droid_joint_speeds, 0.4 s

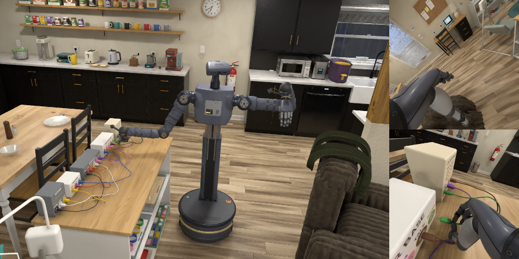R joints 8 25 72 73 -43 -92 115, 90 -759 30, -3 -39 -92, -100 9 0, 0, tips 17 36 106, 19 53 108, 6 44 67, -10 42 59, -21 40 54. L joints 8 88 34 111 90 -95 20, 410 452 472, 0 0 -100, -100 0 0, 96, tips 15 12 123, 21 -106 124, 4 -106 125, -13 -107 122, -28 -104 102. Torso joints 803. Base. Camera 2222 89 1198, -90 -10 -42, -12 99 4

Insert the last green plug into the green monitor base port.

[0.00, 0.01, -0.01, -0.02, -0.01, 0.02, 0.02, 1.00, 0.000, 0.000, 0.000, 0.000, 0.000, 0.000, 0.000, 0.000, 0.000, 0.000, 0.000, 0.000, 0.000, 0.000, 0.000, 0.00, 0.00, 0.00, 0.00, 0.00, 0.00, 0.00, 0.00, 0.000, 0.000, 0.000, 0.000, 0.000, 0.000, 0.000, 0.000, 0.000, 0.000, 0.000, 0.000, 0.000, 0.000, 0.000, 0.000, 0.000, 0.000, 0.000]
